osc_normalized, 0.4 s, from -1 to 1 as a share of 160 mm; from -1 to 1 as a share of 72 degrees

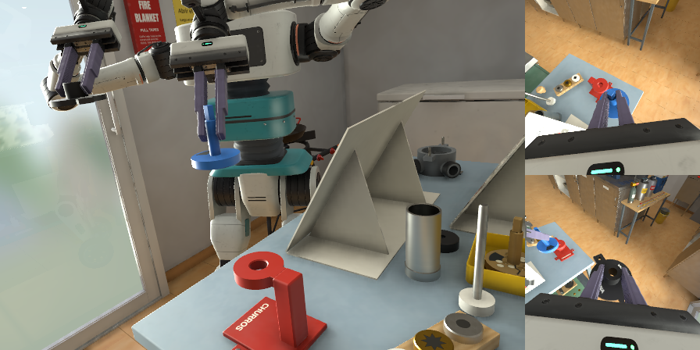R 501 -196 373, 73 18 -66, 24 -97 0, 39. L 584 116 284, 61 14 -78, 23 -97 1, 17. Base. Camera 1108 355 386, -91 -28 -31, -26 96 -12

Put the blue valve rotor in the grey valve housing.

[0.000, 0.000, 0.000, 0.000, 0.000, 0.000, 0.52, -0.160, 0.087, 0.461, 0.003, -0.001, 0.034, 0.81, 0.000, 0.000, 0.000]
